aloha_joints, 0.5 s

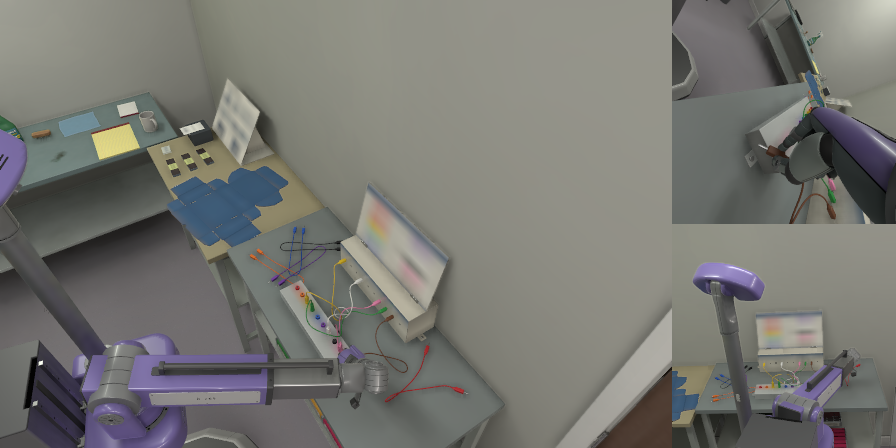R joints 13 80 149 -138 98 38, 632 -4 78, 25 25 -94, -52 85 8, 0, tips 16 40 122, 17 62 122, 6 33 75, -8 28 66, -17 31 57. Torso joints 697. Base. Camera 400 -661 1392, 21 68 -70, 95 -32 -3
[0.231, 1.388, 0.149, -2.407, 1.713, 0.664, 0.00, 0.016, 0.040, 0.122, 0.017, 0.062, 0.122, 0.006, 0.033, 0.075, -0.008, 0.028, 0.066, -0.017, 0.031, 0.057, 0.697, 0.000, 0.000, 0.000]

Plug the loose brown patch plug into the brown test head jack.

[0.313, 1.306, 0.064, -1.934, 1.516, 0.053, 0.00, 0.019, 0.067, 0.108, 0.021, 0.034, 0.112, 0.007, 0.033, 0.070, -0.008, 0.029, 0.063, -0.016, 0.031, 0.058, 0.697, 0.000, 0.000, 0.000]
